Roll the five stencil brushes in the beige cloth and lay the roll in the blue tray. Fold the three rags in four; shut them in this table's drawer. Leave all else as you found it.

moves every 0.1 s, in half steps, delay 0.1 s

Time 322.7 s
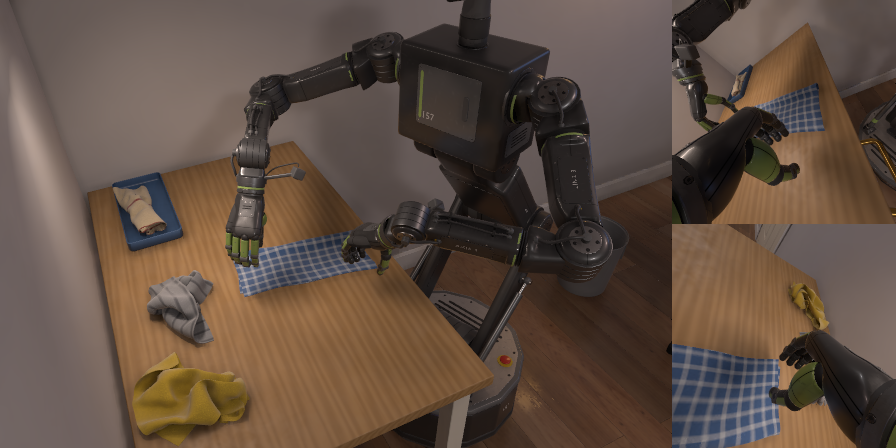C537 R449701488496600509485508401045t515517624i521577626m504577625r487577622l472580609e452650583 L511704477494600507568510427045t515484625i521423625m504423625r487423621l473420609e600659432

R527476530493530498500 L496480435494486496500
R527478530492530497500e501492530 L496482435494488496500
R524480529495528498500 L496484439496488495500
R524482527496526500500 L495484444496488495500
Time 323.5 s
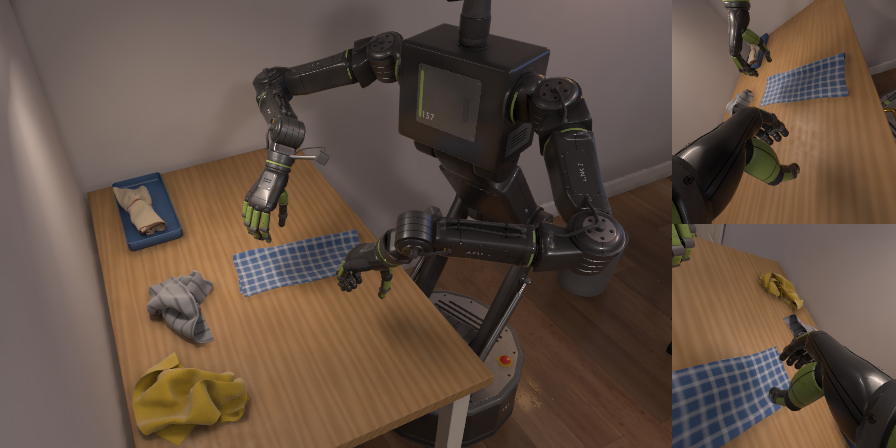C537 R458694499499600500449500414045t515517624i521577626m504577625r487577622l472580609e453649595 L509698453500600500579501439045t515484625i521423625m504423625r487423621l473420609e601652430

R504496505500504500500
L502498499500500500500
R503498501
hold
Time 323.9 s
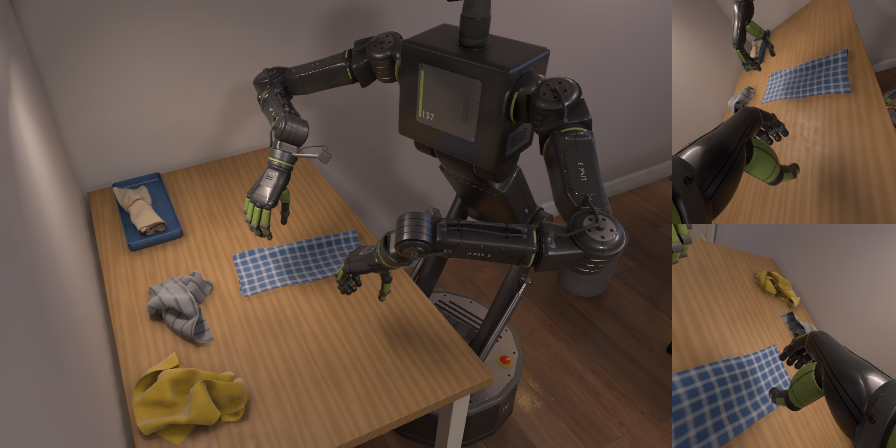C537 R459694500500600500446500416045t515517624i521577626m504577625r487577622l472580609e453649595 L509698451500600500580500440045t515484625i521423625m504423625r487423621l473420609e601652429

L501498502 B503501496
Le497492497 B512502485
B524504470
B536505456
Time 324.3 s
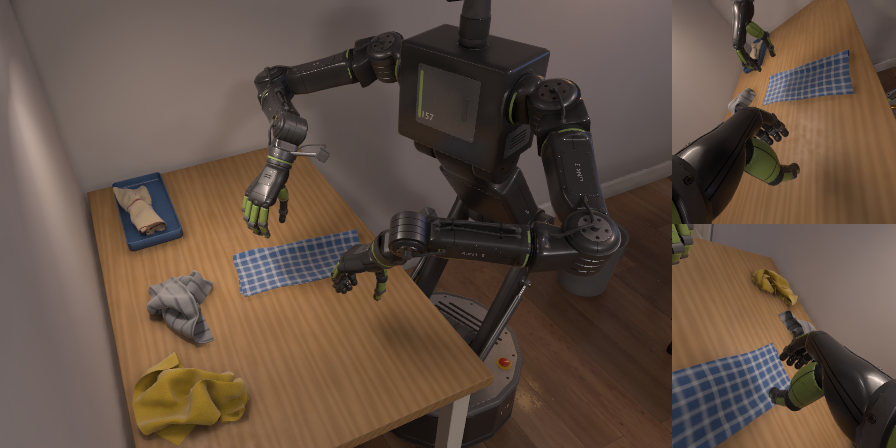C537 R456693501499600500443500418045t515517624i521577626m504577625r487577622l472580609e453649596 L504697451500600500578500438045t515484625i521423625m504423625r487423621l473420609e598651427

B544506445
B550507438
B551507436
B549507439
